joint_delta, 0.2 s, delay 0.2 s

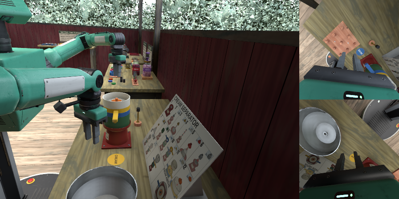R joints 124 58 -118 131 -76 80 18, 425 -251 178, 0 0 -100, -75 66 0, 29. L joints 123 60 -106 115 110 -95 95, 493 301 270, 0 0 -100, 66 -75 0, 24. Torso joints 496. Base. Camera 533 -791 537, 15 92 -37, 99 -13 6

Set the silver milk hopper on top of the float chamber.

R464619452529400508459500 L500500500500499500499500 B500500500
